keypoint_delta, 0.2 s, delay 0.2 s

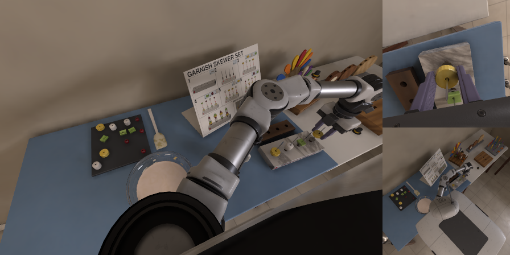R 526 518 376, 0 100 0, 34 1 -94, 33. Base. Head -22 52. Camera 606, 0 79 61, 100 0 0

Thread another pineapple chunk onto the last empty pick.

R500525500501500497498500505 B500500500
